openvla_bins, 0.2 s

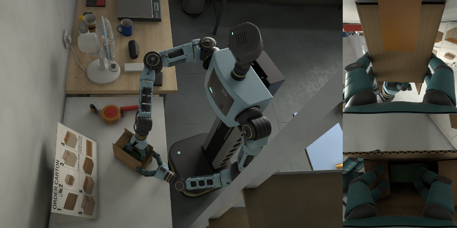R -183 208 1451, -25 73 63, -83 -50 25, 62, tips 19 -39 131, 19 39 131, -19 40 131, -19 -34 130. L -137 247 1469, -84 -51 20, -53 69 -48, 105, tips 19 60 131, 19 -61 131, -19 -62 131, -19 61 131. Base. Camera 1489, 10 -51 -85

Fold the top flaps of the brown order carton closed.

134 135 132 120 136 123 142 128 128 128 128 128 128 128 128 128 128 128 128 128 128 128 128 128 128 204 128 128 128 128 128 128 128 128 128 128 128 128 128 128 128
